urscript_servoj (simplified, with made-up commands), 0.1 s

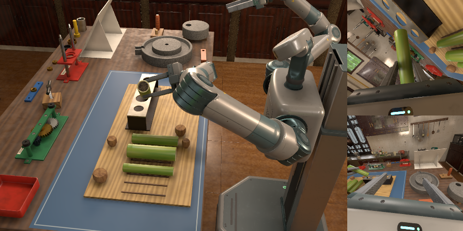R joints 85 131 -38 124 -52 55 13, 310 -539 356, 94 14 -31, 6 -97 -25, 128. L joints 130 19 -106 129 -127 89 -14, 620 29 221, 93 1 -37, -29 63 -72, 47. Torso joints 440. Base. Camera 335 1169 996, 12 -78 -61, -99 -14 0
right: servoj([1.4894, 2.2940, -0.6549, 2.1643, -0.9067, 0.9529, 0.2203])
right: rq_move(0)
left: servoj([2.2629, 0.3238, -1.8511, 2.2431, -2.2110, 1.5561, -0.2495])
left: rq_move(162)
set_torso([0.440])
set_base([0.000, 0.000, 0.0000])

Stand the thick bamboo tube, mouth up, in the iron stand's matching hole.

right: servoj([1.4912, 2.2942, -0.6562, 2.1646, -0.9060, 0.9530, 0.2192])
left: servoj([2.2905, 0.2840, -1.9000, 2.1992, -2.3331, 1.3626, -0.5864])
left: rq_move(182)
set_base([0.000, 0.000, 0.0002])
